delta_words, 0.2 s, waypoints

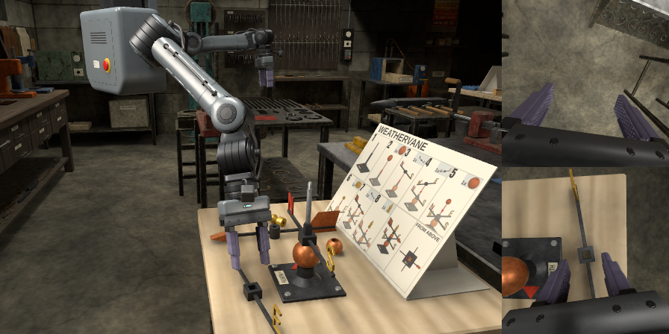R 1 410 689, 13 92 -36, -94 0 -34, 49. L 73 185 1871, 7 100 -3, 28 -5 -96, 94. Base. Camera 480, 0 30 95, 100 -1 0

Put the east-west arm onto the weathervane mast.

R right 1 down 21 near 4 tipaway 0 L right 0 B500500500
